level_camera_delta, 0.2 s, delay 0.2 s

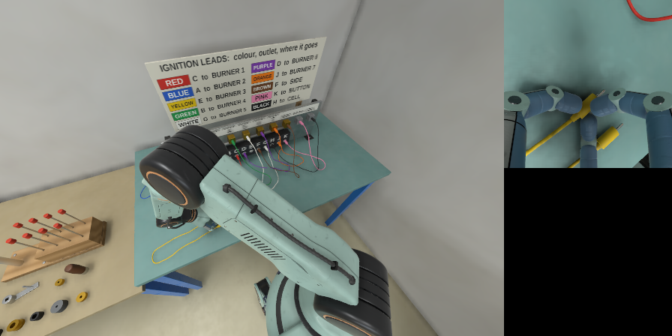R -163 722 302, 40 85 33, 87 -25 -42, 12, tips 0 -16 130, 10 6 128, -12 8 129. Base. Camera 1547, 0 78 62, 100 0 0

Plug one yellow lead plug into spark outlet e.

R500498500500500500488t500505497i497498500m506495496 B500500500
